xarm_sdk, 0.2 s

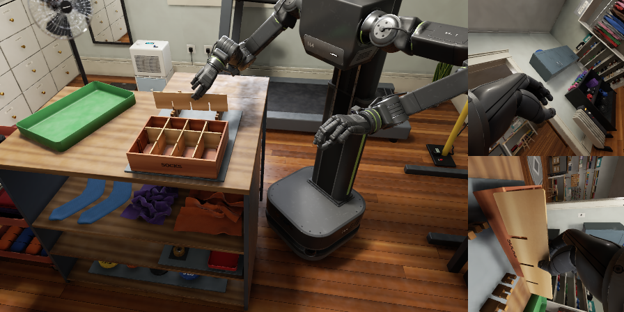R 583 -153 724, 55 -38 -74, 64 77 8, 0, tips 13 34 104, 19 45 105, 6 45 105, -8 34 48, -18 34 44. L 518 383 814, 75 -11 -65, -64 10 -76, 13, tips 13 -26 104, 20 -52 105, 5 -52 105, -9 -34 55, -18 -33 50. Base. Camera 1047 799 1320, -42 -64 -64, -83 56 -2
right.set_servo_cartesian([583.4, -153.5, 723.7, 174.2, 41.8, 136.5])
right.set_gripper_position(0)
right.move_thumb(12.7, 33.6, 104.0)
right.move_index(19.2, 45.3, 105.0)
right.move_middle(6.5, 45.0, 105.2)
right.move_ring(-8.1, 34.2, 48.2)
right.move_little(-17.9, 33.5, 43.9)
left.set_servo_cartesian([518.3, 382.5, 814.2, -130.4, 0.2, -98.6])
left.set_gripper_position(135)
left.move_thumb(12.6, -26.3, 104.1)
left.move_index(20.0, -51.6, 105.4)
left.move_middle(4.9, -51.8, 105.3)
left.move_ring(-8.7, -33.9, 55.0)
left.move_little(-18.3, -32.6, 49.6)
base.move(0.0, 0.0, 0.0)

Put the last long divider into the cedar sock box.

right.set_servo_cartesian([627.5, -105.4, 729.0, 174.1, 42.0, 136.6])
right.move_thumb(14.4, 50.2, 97.0)
right.move_index(17.8, 36.5, 101.1)
right.move_middle(4.7, 36.9, 100.3)
right.move_ring(-8.2, 33.8, 48.6)
right.move_little(-17.7, 33.6, 43.9)
left.set_servo_cartesian([519.0, 383.3, 813.5, -130.4, 0.1, -98.6])
left.move_thumb(12.0, -26.4, 104.1)
left.move_middle(4.9, -51.6, 105.3)
left.move_ring(-8.8, -34.1, 54.2)
left.move_little(-18.1, -32.5, 49.0)
base.move(0.2, 0.0, 0.0)
